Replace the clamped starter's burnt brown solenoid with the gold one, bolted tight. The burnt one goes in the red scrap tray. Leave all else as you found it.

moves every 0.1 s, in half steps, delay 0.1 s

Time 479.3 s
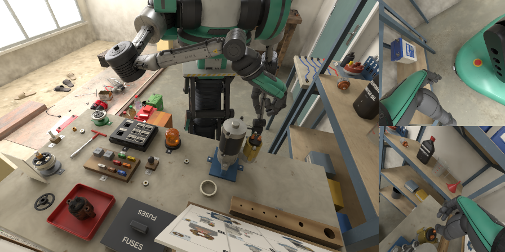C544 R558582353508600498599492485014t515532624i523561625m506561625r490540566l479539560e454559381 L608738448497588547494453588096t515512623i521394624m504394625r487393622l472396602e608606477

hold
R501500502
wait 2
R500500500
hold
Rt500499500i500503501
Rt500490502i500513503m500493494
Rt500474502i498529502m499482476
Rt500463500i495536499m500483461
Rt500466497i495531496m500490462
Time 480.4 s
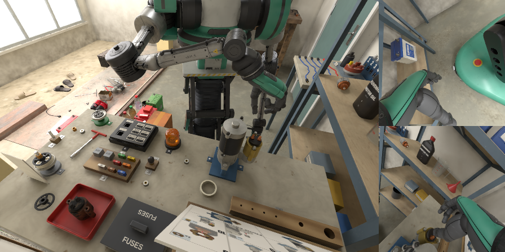C544 R558582354508600498599492485043t515509627i522589628m505544601r490540566l479539560e454559381 L608738448497588547494453588096t515512623i521394624m504394625r487393622l472396602e608606477

Ri494517496m501500475
Rm501501488
hold
hold
R458490497m500500499e464490509
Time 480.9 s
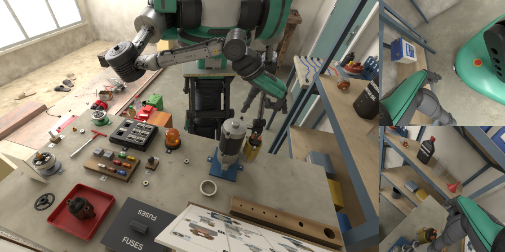C544 R558582354508600498599492485071t515488623i516606624m506543575r490540566l479539560e454559381 L608738448497588547494453588096t515512623i521394624m504394625r487393622l472396602e608606477

R414482495498500501500
R385484494
R376494496500500503500
R374500495499500506500
R375500494
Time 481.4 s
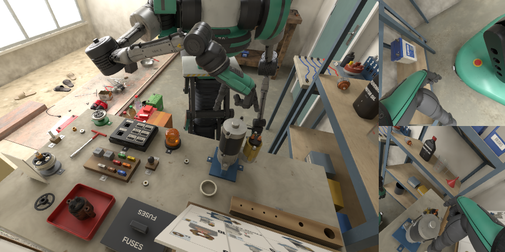C544 R530579352506600496599494485071t515488623i516606624m506543574r490540566l479539560e432557392 L608738448498588547494453588096t515512623i521394624m504394625r487393622l472396602e608606477

R375500494498500504500e421484568
R375500494498500504500e428478570
R372500494e436474571
R372500494501500504500
R374500493499500506500
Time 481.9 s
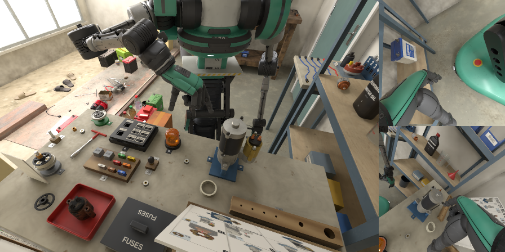C544 R496579351504600495599496485071t515488623i516606624m506543574r490540566l479539560e413552411 L608738448497588547494453588096t515512623i521394624m504394625r487393622l472396602e608606476

R375500494
R375500494498500504500
R375500494499500506500
R376502496
R381506495500500503500
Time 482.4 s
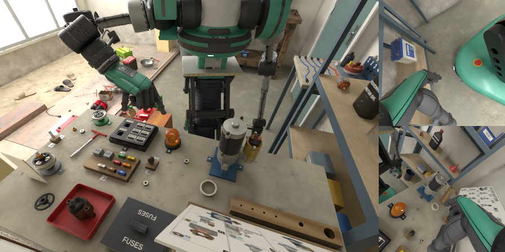C544 R463579349501600494599498485071t515488623i516606624m506543574r490540566l479539560e405545427 L608738448497588547494453588096t515512623i521394624m504394625r487393622l472396602e608606476

R394526495498500504500
R412548496
R435578497
R452602496
R460614497500502503500
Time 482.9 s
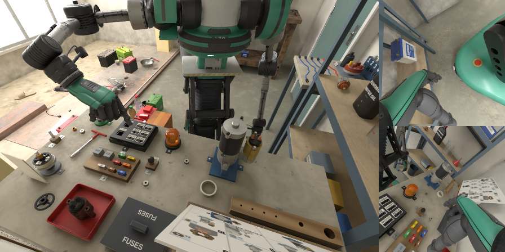C544 R441595348500600493599499486071t515488623i516606624m506543574r490540566l479539560e403543433 L608738448497588547494453588096t515512623i521394624m504394625r487393622l472396602e608606476

R466610498
R477570500
hold
hold
hold
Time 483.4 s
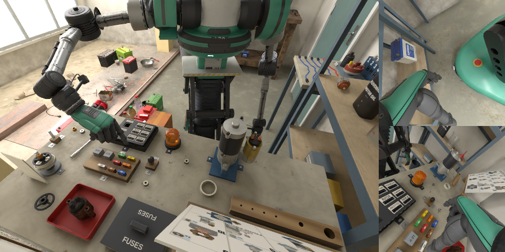C544 R436611348499600493599500485071t515488623i516606624m506543574r490540566l479539560e403546432 L608738448498588547494453588096t515512623i521394624m504394625r487393622l472396602e608606476

hold
hold
R500500500
B498498495
B494494482
B488489464
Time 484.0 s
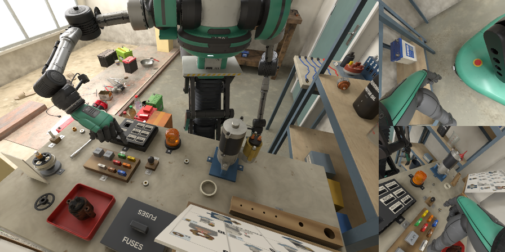C544 R434611351499600493598500483071t515488623i516606624m506543574r490540566l479539560e402546436 L607738447498588548496452588096t515512623i521394624m504394625r487393622l472396602e608606475

B482484449
B478481441
B478480440
B481483447
B486488460
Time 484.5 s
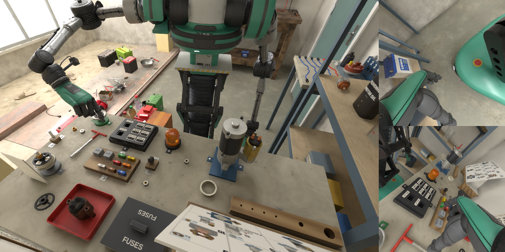C544 R403611384498600493593499463071t515488623i516606624m506543574r490540566l479539560e391546473 L593738442508588546514453587096t515512623i521394624m504394625r487393622l472396602e600606470

B493494479
hold
hold
hold
hold
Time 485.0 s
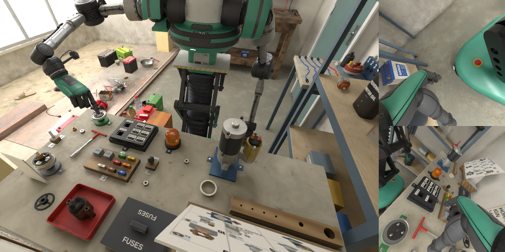C544 R400611389497600493591500460071t515488623i516606624m506543574r490540566l479539560e390546479 L592738441510588547517452586096t515512623i521394624m504394625r487393622l472396602e599606469

hold
hold
hold
hold
hold
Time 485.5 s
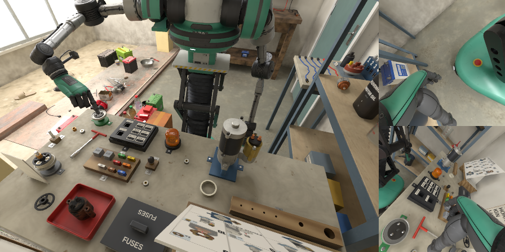C544 R400611389497600493591500460071t515488623i516606624m506543574r490540566l479539560e390546480 L592738441510588546517453586096t515512623i521394624m504394625r487393622l472396602e599606469

R502532499
R502566499
R503582498501498502500
R503576498
R502546499
